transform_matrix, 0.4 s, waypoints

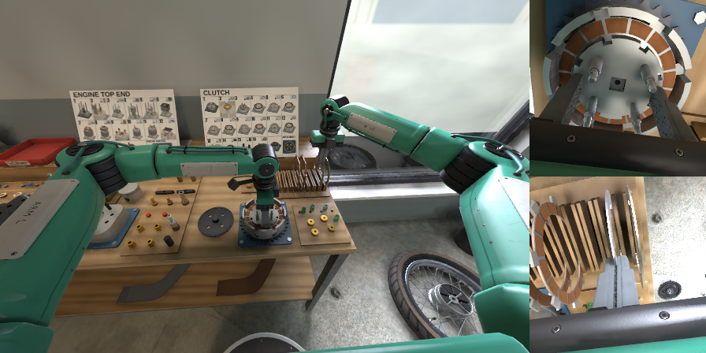R 706 -274 129, 0 0 -100, -2 -100 0, 1. L 522 -32 62, 0 0 -100, 100 0 0, 72. Base. Camera 141 -7 545, 75 -5 -65, -7 -100 0
right matrix: 1.000 -0.017 -0.005 0.706 -0.017 -1.000 0.000 -0.274 -0.005 0.000 -1.000 0.129; gripper: 0.001
left matrix: 0.003 1.000 0.001 0.522 1.000 -0.003 -0.002 -0.032 -0.002 0.001 -1.000 0.062; gripper: 0.072
base: 0.000 0.000 0.000

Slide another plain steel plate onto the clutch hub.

right matrix: 1.000 -0.022 0.004 0.673 -0.022 -0.995 0.097 -0.261 0.002 -0.097 -0.995 0.275; gripper: 0.000
left matrix: 0.003 1.000 0.005 0.515 0.964 -0.001 -0.264 -0.010 -0.264 0.006 -0.964 0.156
